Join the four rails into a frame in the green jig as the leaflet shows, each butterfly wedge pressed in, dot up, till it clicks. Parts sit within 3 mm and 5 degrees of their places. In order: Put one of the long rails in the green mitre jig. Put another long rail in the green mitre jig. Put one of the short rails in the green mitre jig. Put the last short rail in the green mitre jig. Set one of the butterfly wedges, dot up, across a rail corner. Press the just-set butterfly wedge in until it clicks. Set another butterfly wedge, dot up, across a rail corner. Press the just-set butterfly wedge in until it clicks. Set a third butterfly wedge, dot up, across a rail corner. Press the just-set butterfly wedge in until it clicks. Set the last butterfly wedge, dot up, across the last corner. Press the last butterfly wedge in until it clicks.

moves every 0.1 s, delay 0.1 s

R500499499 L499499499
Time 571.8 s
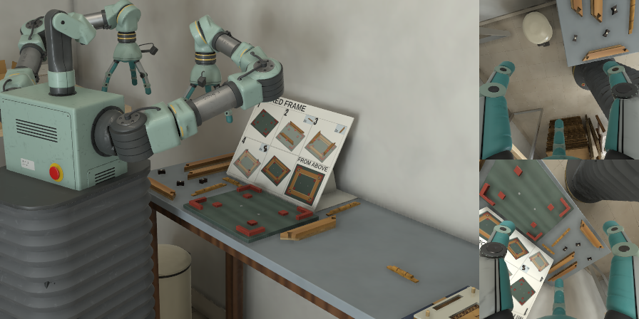C519 R476634743500600500418500557142t500418647i571541647m429541647e515597689 L409631817500600500582500443142t500582647i571459647m429459647e343587798

B501503498
B505511493
B511522485
B516533478
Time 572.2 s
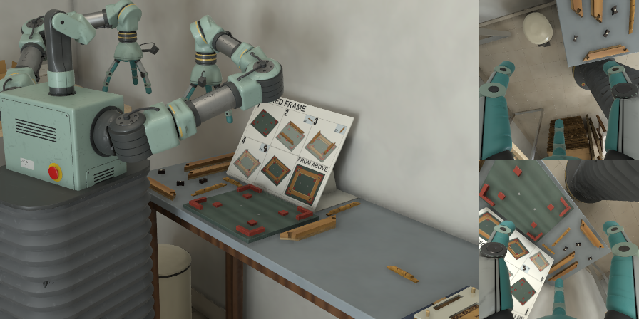C519 R476634744500600500419499558142t500418647i571541647m429541647e513597691 L411631819500600501581501442142t500582647i571459647m429459647e343587803

B521542472
R496499503 L497501503 B525550467
B528555463
L500498498 B530558460
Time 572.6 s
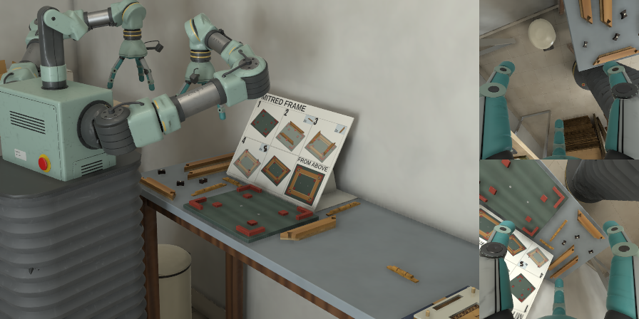C519 R471634755500600500424500565142t500418647i571541647m429541647e506597697 L412632835500600500576500435142t500582647i571459647m429459647e344587819

B531560459
B531559460
B529556462
B526551465
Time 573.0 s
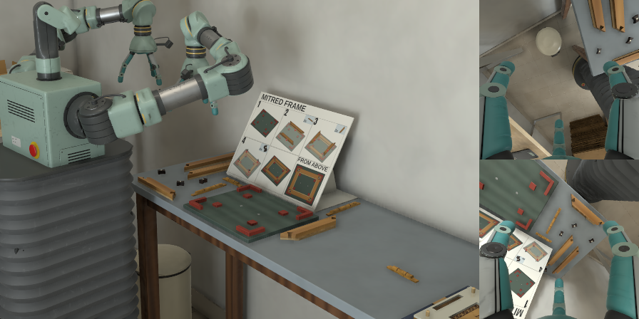C519 R467634771500600500433500574142t500418647i571541647m429541647e493597709 L419632858500600500567500426142t500582647i571459647m429459647e350587854

B522545470
B517536476
B512526483
B507514490
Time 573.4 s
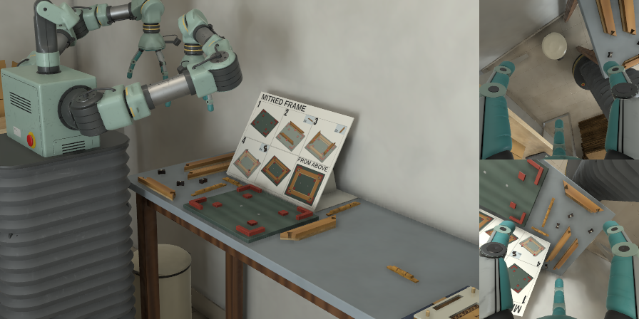C519 R465634780500600499438500578142t500418647i571541647m429541647e488597715 L423632870500600500562500422142t500582647i571459647m429459647e354587869

hold
hold
hold
hold
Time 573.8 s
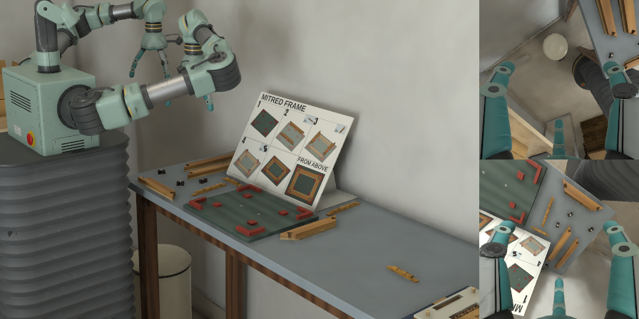C519 R465634780500600500439500579142t500418647i571541647m429541647e486597717 L425631870500600500561500421142t500582647i571459647m429459647e356587873

hold
hold
hold
hold
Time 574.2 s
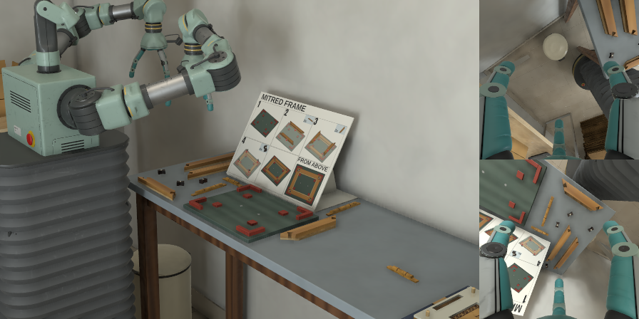C519 R465634781500600500439500579142t500418647i571541647m429541647e486597717 L425632871500600500561500421142t500582647i571459647m429459647e355587873

hold
R502505504t500507500i494496500m506496500
R504512511t500512500i490494500m510494500
R506521518t500511500i490494500m510494500
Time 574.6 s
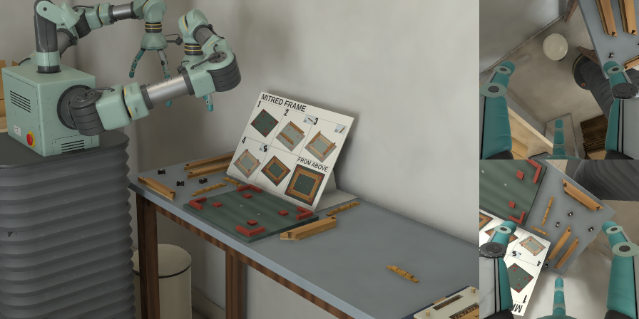C519 R466635781500600500439500579139t500422647i567539647m433539647e486597717 L425631871500600500561500421142t500582647i571459647m429459647e355587873

R508526522t500509499i491495499m509495499
R510532525t500506500i491495500m509495500
R511537528t500505500i490495500m510495500
R512542530500500499500t500506500i490494500m510494500
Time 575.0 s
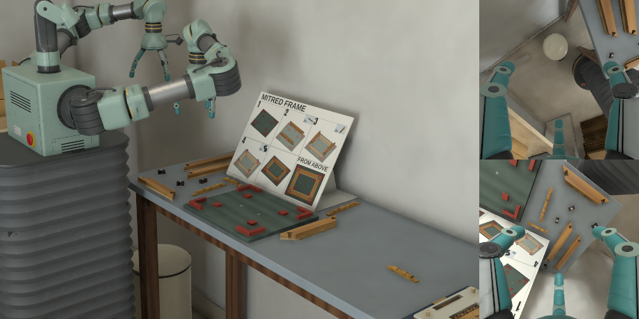C519 R469644789500600500439500579112t500434647i555532647m445532647e487602723 L425631871500600500561500421142t500582647i571459647m429459647e355587873

R512545532499500498500t500507500i490494500m510494500
R512548533498500497500t500508500i490494500m510494500 L499499499
R512548533497500497500t500508500i490494500m510494500
R512549532497500497500t500508500i490494500m510494500
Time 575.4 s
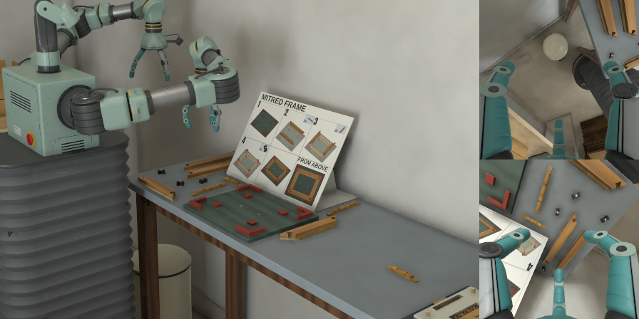C519 R473659799501600498439503579088t500443647i543525647m457525647e487610731 L425631871500600500561500421142t500582647i571459647m429459647e355587873

R512549531497500497500t500508500i490494500m510494500
R512550530498499497500t500509500i495498500m505498500
R511550529498499497500t500511500i495497500m505497500
R510546525t500512500
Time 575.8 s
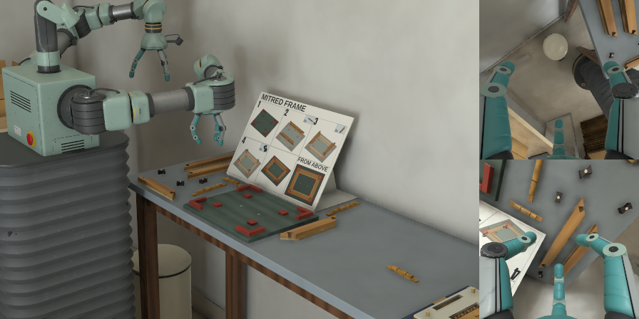C519 R477676810504600494439507579067t500453647i534520647m466520647e484618742 L425631871500600500561500421142t500582647i571459647m429459647e355587873

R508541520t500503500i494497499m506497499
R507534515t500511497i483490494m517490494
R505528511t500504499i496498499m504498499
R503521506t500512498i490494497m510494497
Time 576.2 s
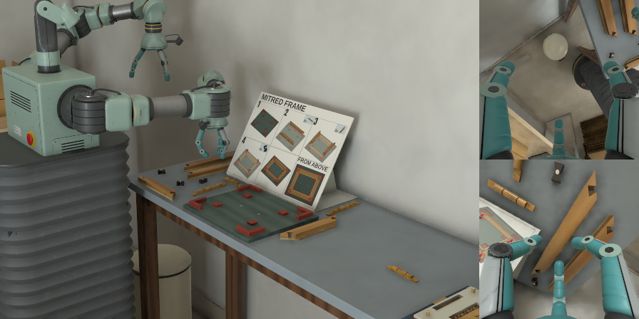C519 R480689817505600493439509578043t500464646i523513644m477513644e480627750 L425632871500600500561500421142t500582647i571459647m429459647e355587873

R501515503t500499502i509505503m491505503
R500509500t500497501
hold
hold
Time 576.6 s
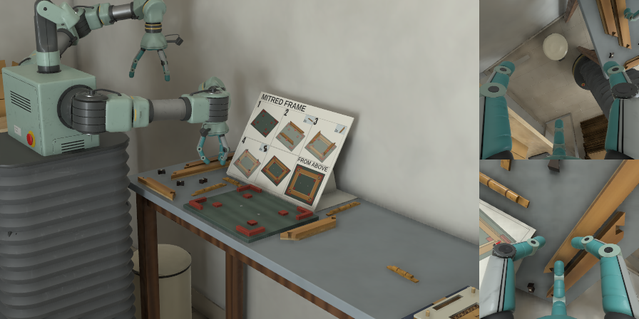C519 R481695819506600493438509578052t500465646i529517647m471517647e479631752 L424631871500600500561500421142t500582647i571459647m429459647e355587873

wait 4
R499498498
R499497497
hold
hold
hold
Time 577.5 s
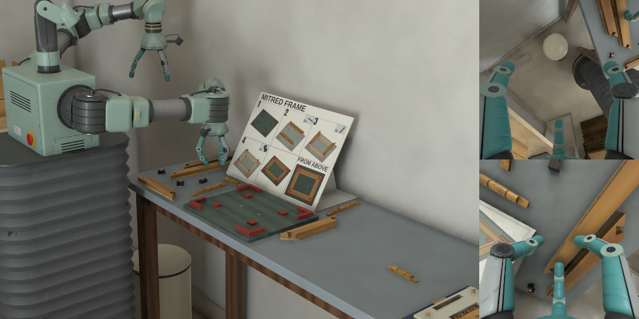C519 R481695818506600493438509578054t500464646i530517647m470517647e479631752 L424631871500600500561500421142t500582647i571459647m429459647e355587873

hold
R491495497500501500500
R482493495
R469493493502502501500
R463497491504502503500
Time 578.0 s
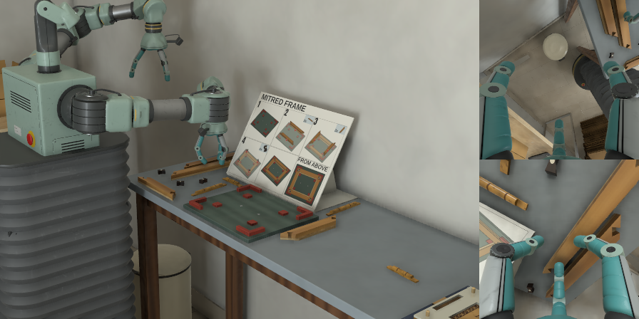C519 R479694818505600493439509579054t500464646i530517647m470517647e479631751 L425632871500600500561500421142t500582647i571459647m429459647e355587873

R468502492506502505500
R479505493506501505500
R490505496
R496502498
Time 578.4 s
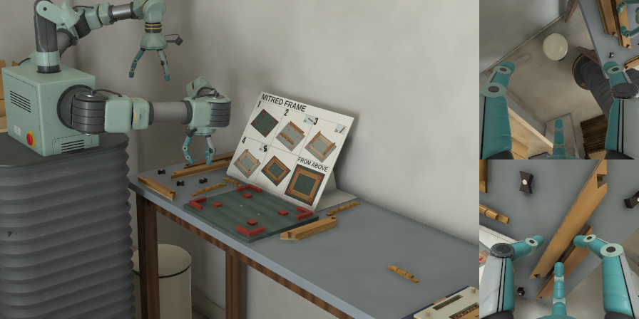C519 R468694816501600499440502580054t500464646i530517647m470517647e481635747 L424631871500600500561500421142t500582647i571459647m429459647e355587873

R498500499501500501500
hold
hold
hold
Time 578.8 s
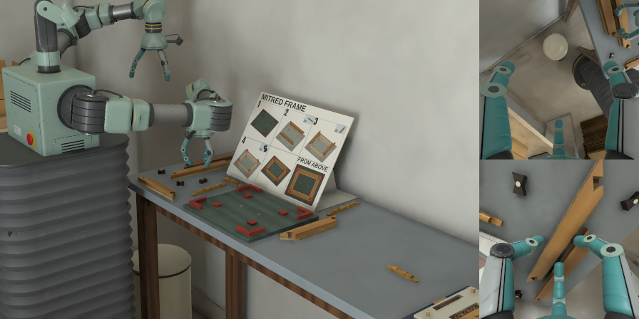C519 R467695816500600500440500580054t500464646i530517647m470517647e481635746 L424632871500600500561500421142t500582647i571459647m429459647e355587873

R499502499
R499506499
R499508499
R499507499
R500504498
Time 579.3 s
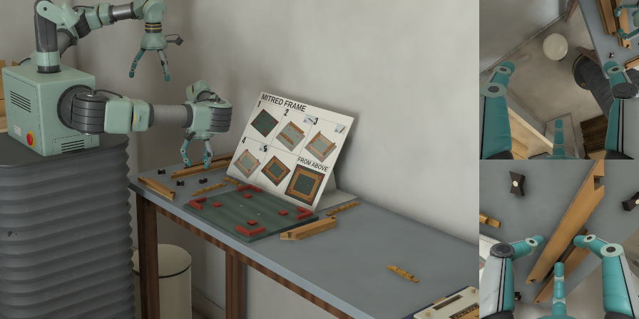C519 R467696816500600500440500580054t500464646i530517647m470517647e481637746 L425631871500600500561500421142t500582647i571459647m429459647e355587873

R501502496
R502503495
R502504495
hold
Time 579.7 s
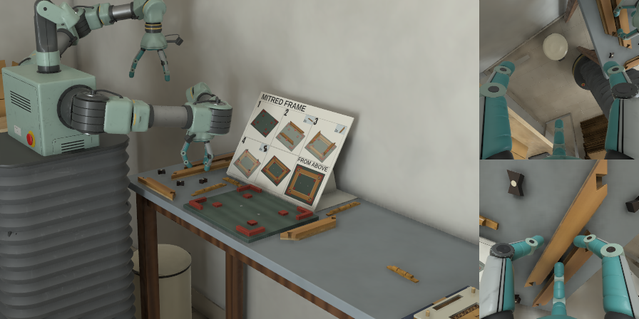C519 R467698815500600500440500580054t500464646i530517647m470518647e481638746 L424631871500600500561500421142t500582647i571459647m429459647e355587873

hold
hold
Rt500503500i496498500m504498500
Rt500504500i495497500m505497500
Rt500504500
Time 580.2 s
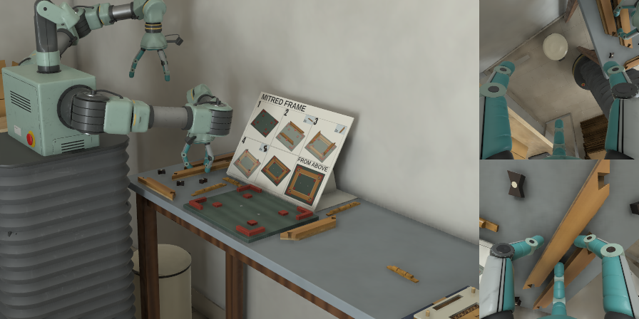C519 R468699815500600500440500580051t500466646i529517647m471517647e481638745 L424631871500600500561500421142t500582647i571459647m429459647e355587873

Rt500504501i495497500m505497500
Rt500504500i495497500m505497500
Rt500505500i495497500m505497500
Rt500506500i495497500m505497500
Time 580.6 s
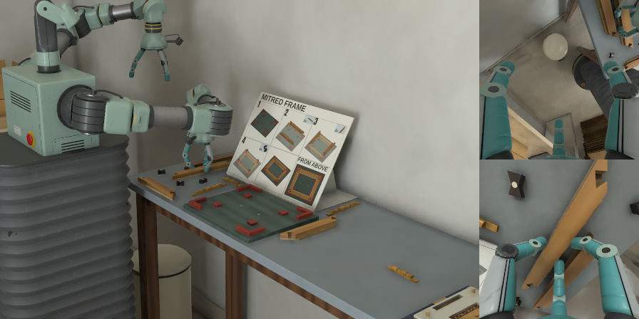C519 R468699815500600500440500580040t500470647i523514647m477514647e481638745 L424631871500600500561500421142t500582647i571459647m429459647e355587873

Rt500501500i500500499m505497500
Rt500500499m505496499
Rm506495499
Rm506495499
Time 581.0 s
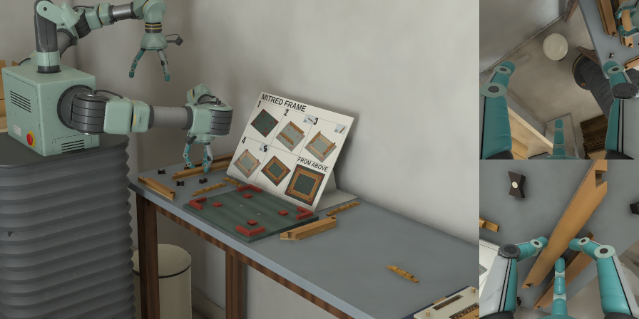C519 R468699815500600500440500580036t500470647i522514646m481513647e481638745 L424631871500600500561500421142t500582647i571459647m429459647e355587873

Rt500503499i499499500m502497499
Rt500507498i494496498m505496497
Rt500508498i493496498m505495497
Ri495496498
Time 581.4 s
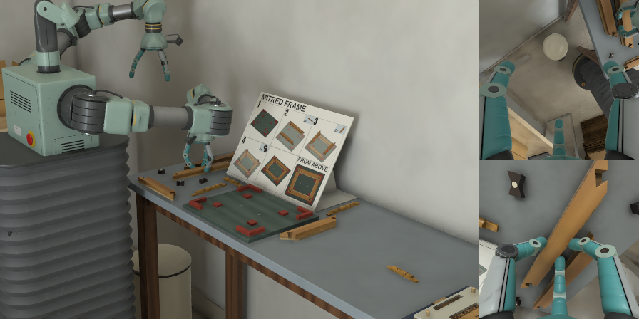C519 R468699815500600500440500580034t500470647i521513646m483511647e481638745 L425631871500600500561500421142t500582647i571459647m429459647e355587873

Ri498497499
hold
Ri500496499m502494497
hold
hold
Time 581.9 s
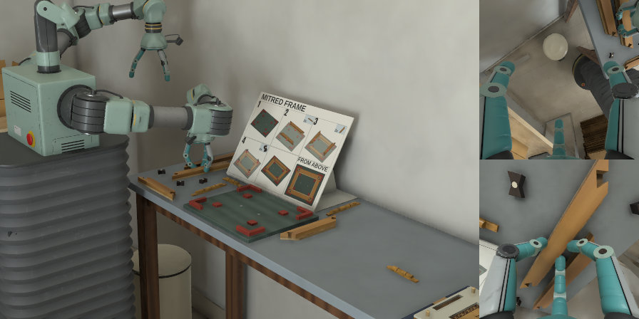C519 R468699815500600500440500580030t500470647i518512645m485511646e481638745 L425631871500600500561500421142t500582647i571459647m429459647e355587873

R500487498
R499475495500499500500m501494499
R496465479500496500500
R492465460500491500500
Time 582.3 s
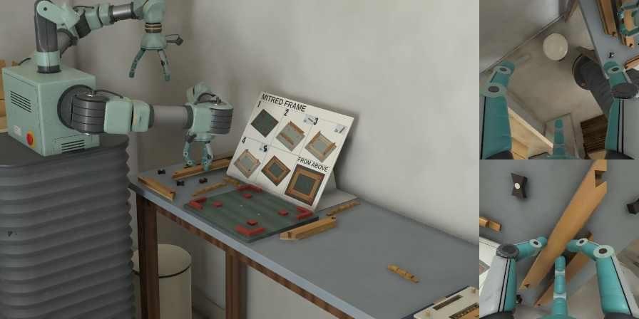C519 R468696814500600500440500580031t500470647i519511645m485511645e482636745 L425632871500600500561500421142t500582647i571459647m429459647e355587873

R489472440500478500500
R488481429500464500500
R490490426499454500500i501496500m501494499
R492496429499449500500
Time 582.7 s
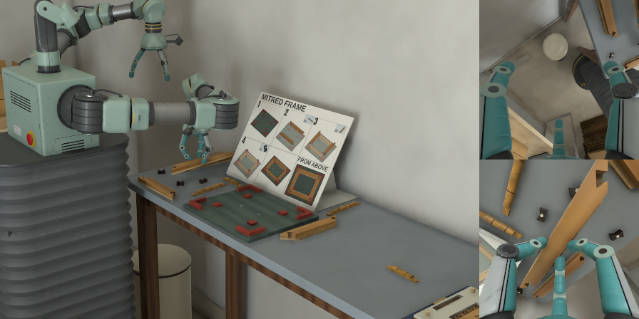C519 R465687799500600501425500567031t500470647i518512645m484511646e487630732 L424631871500600500561500421142t500582647i571459647m429459647e355587873

R496499433499447500500
R500499435499446501500
R506499436499446501500
R513499436499446500500
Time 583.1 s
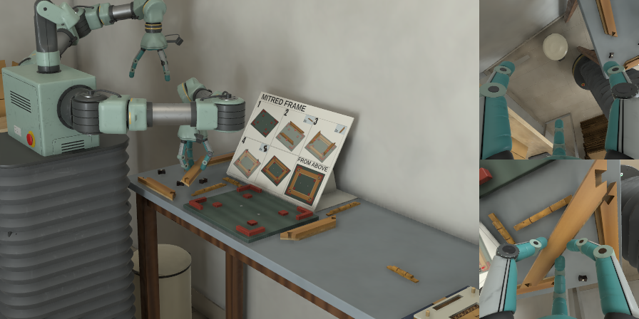C519 R464686774500600500400500507031t500470647i519511645m485510646e491624707 L425631871500600500561500421142t500582647i571459647m429459647e355587873

R525498437500447500500
R537498438500450500500
R552498444500461500500
R564499451500475500500
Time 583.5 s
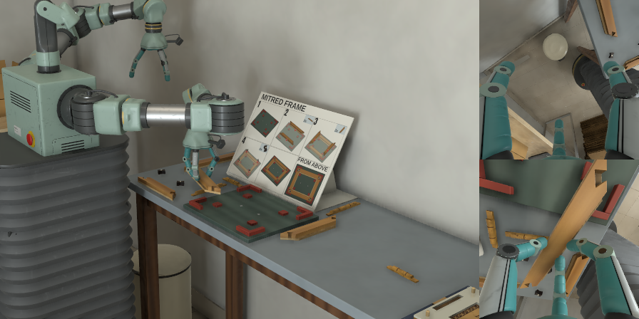C519 R473686754500600501413500451031t500470647i519511645m485510646e488620683 L425631871500600500561500421142t500582647i571459647m429459647e355587873

R573499460499487500500
R579499468
R582499475
R582500481
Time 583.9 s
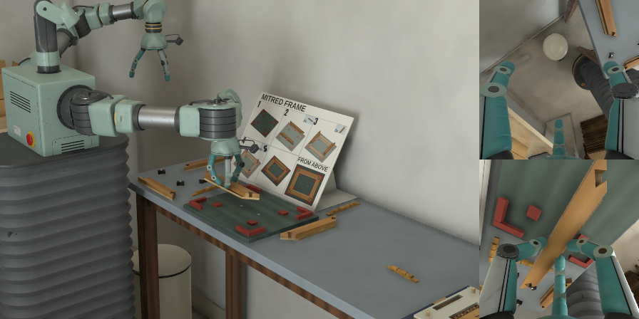C519 R496686741499600500422499438031t500470647i519511645m485510646e484619672 L425631871500600500561500421142t500582647i571459647m429459647e355587873

R574503486
R561507490
R539510493
R520512497
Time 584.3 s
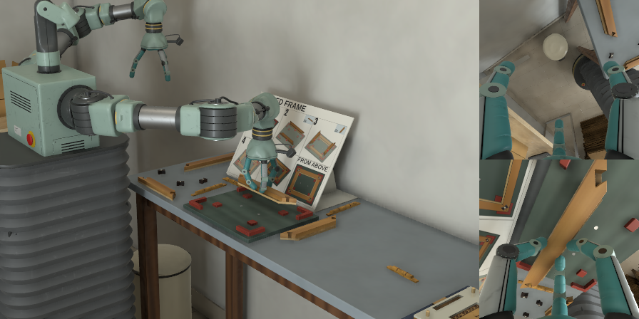C519 R518688736499600500422499437031t500470647i519511645m485510646e485620674 L425631871500600500561500421142t500582647i571459647m429459647e355587873

R506509499
R501504501
hold
hold
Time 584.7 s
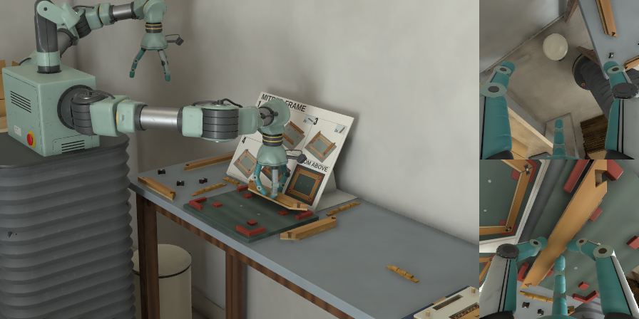C519 R524691735499600500422499437031t500470647i519511645m485510646e486621676 L425631871500600500561500421142t500582647i571459647m429459647e355587873

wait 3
R498498501
hold
R498498502
R498498501
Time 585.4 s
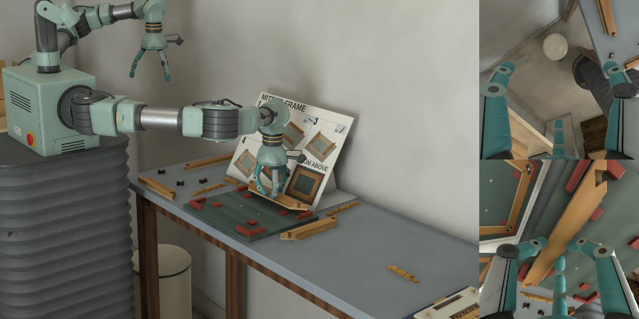C519 R524691736500600500422500437031t500470647i519511645m485510646e486621677 L425631871500600500561500421142t500582647i571459647m429459647e355587873

hold
hold
R498501500500500497500
R497503500500501495500
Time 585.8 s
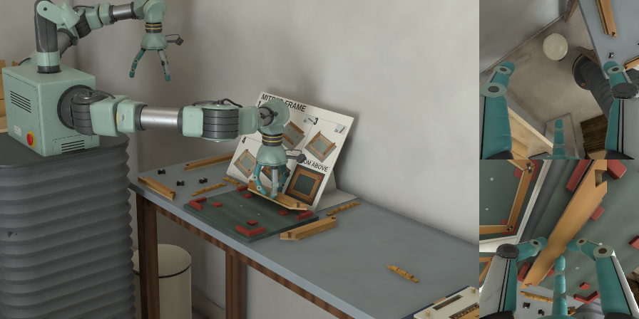C519 R523691736500600500422500437031t500470647i519511645m485510646e486621677 L425631871500600500561500421142t500582647i571459647m429459647e355587873

R497503501
R498501502500502497500
R498499503
R498499503500502500500
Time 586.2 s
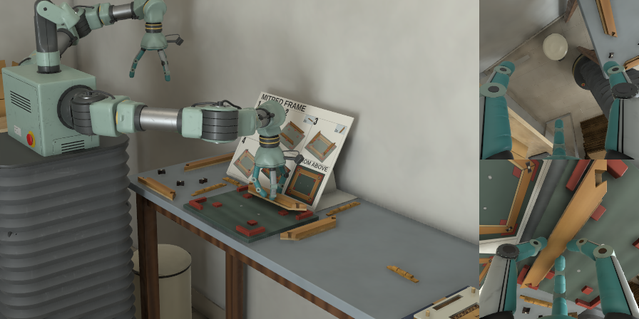C519 R523693737504600500421503438031t500470647i519511645m485510646e486622676 L425631871500600500561500421142t500582647i571459647m429459647e355587873

R498500502501501501500
R499501501502501501500
R500501500502499501500
R500500500
